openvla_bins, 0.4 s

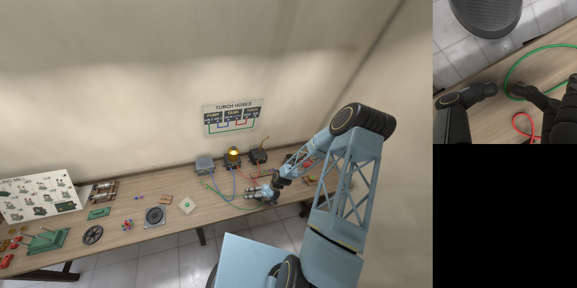R 321 403 1010, -21 75 63, -94 -34 9, 24, tips 0 -25 158, 30 124 157, 0 23 160, -30 125 157. Base. Head 15 45. Camera 1814, 0 -71 -71

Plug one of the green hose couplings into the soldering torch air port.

129 125 126 128 128 128 42 128 128 128 128 128 128 128 128 128 128 128 128 128 128 128 128 128
